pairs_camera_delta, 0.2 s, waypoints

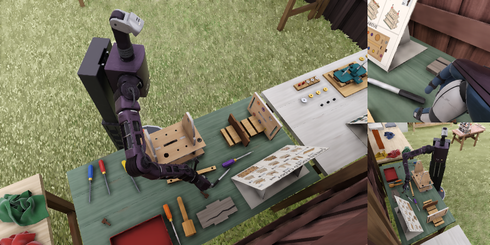R 136 316 1250, 39 16 91, 68 61 -40, 15, tips 13 20 105, 13 58 105, 6 37 62, -9 33 55, -18 33 49. Base. Camera 1300, 1 -50 -87

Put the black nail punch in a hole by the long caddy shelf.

position x=+21 y=+15 z=+14 rotation rx=+0.1 ry=-0.4 rz=-0.5 grip=-1 thumb thumb_x=+0 thumb_y=+0 thumb_z=+0 index index_x=+0 index_y=+0 index_z=+0 middle middle_x=+0 middle_y=+0 middle_z=+0 ring ring_x=+0 ring_y=+0 ring_z=+0 little little_x=+0 little_y=+0 little_z=+0 | base forward=+0 left=+0 turn_left=+0.0
